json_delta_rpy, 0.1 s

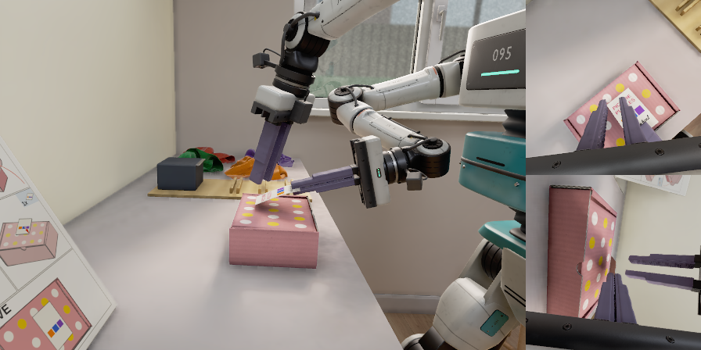R 493 -25 107, 96 -6 -26, 26 -2 97, 0. L 565 -13 132, 26 -18 -95, -57 -82 0, 22. Camera 584 652 277, -3 -98 -21, -100 3 3

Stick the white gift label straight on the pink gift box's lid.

{"right": {"position": {"x": 1.4, "y": 0.2, "z": -5.0}}, "left": {"position": {"x": -1.0, "y": -3.1, "z": -9.1}}}
